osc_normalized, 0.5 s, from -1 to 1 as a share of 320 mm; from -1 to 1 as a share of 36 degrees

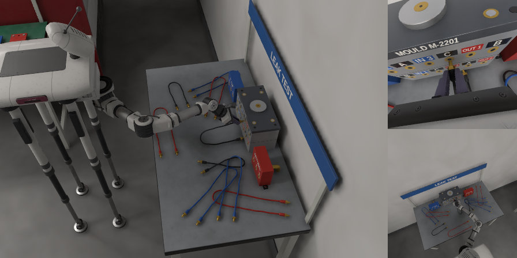R 942 -175 125, 70 -1 -72, -1 -100 1, 14. Base. Camera 518 -1439 1621, 9 64 -76, 99 -16 -2

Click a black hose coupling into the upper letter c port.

[0.024, -0.001, 0.001, 0.000, 0.000, 0.000, 0.99, -0.001, 0.000, -0.001]
